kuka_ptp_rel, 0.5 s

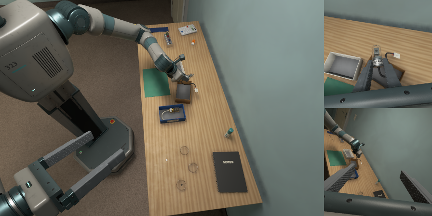R joints 60 25 -18 105 -78 84 -47, 597 -55 1448, 5 94 -32, 90 10 42, 128. L joints 2 52 -10 123 -164 108 89, 470 567 1015, 23 56 -80, 93 -38 0, 29. Torso joints 907. Camera 798 -62 1864, -32 38 -87, 78 62 -1

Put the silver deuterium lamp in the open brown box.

R: PTP_REL {A1 0.01, A2 0.07, A3 0.05, A4 0.20, A5 0.02, A6 -0.02, A7 0.17}
L: PTP_REL {A1 9.44, A2 -0.33, A3 -14.81, A4 -13.68, A5 3.98, A6 1.71, A7 23.01}
L: GRIP(23.9)
